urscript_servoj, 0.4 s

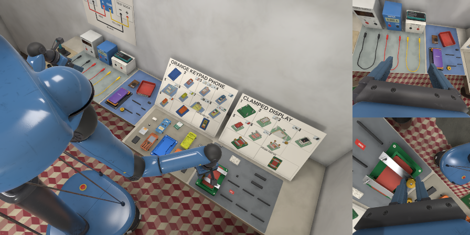R joints 48 15 90 0 -105 -102, 379 -544 858, 0 0 -100, -81 58 0, 25. L joints 29 -5 138 22 -98 154, 452 329 1029, 64 -7 -77, -11 -99 0, 94. Torso joints 713. Base. Camera -91 -599 1879, 54 27 -80, 54 -84 8
servoj([0.8325, 0.2584, 1.5720, 0.0002, -1.8320, -1.7823]) # right
rq_move(188) # right
servoj([0.5133, -0.0913, 2.4040, 0.3903, -1.7033, 2.6946]) # left
rq_move(0) # left
set_torso([0.713])
set_base([0.000, 0.000, 0.0000])

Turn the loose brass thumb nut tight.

servoj([0.8329, 0.2584, 1.5709, 0.0014, -1.8302, -0.8428]) # right
rq_move(223) # right
set_base([0.000, 0.000, 0.0001])
